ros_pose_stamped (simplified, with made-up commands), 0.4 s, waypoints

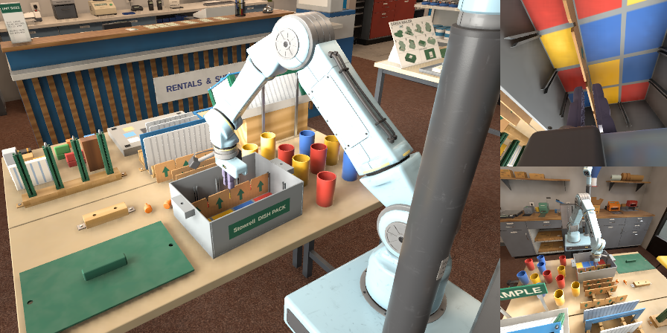R 569 129 97, 2 0 -100, -100 -6 -2, 13. Base. Camera -241 535 661, 75 -44 -50, -53 -85 -3
pose: {position: {x: 0.5694, y: 0.1286, z: 0.0971}, orientation: {x: -0.729, y: 0.685, z: -0.006, w: 0.005}}
gripper: {position: 0.0130}
base: {forward: 0.0000, left: 0.0000, turn_left: 0.000}

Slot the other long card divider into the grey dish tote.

pose: {position: {x: 0.6191, y: 0.1261, z: 0.1531}, orientation: {x: -0.722, y: 0.690, z: -0.037, w: 0.034}}
base: {forward: 0.0000, left: -0.0003, turn_left: 0.000}
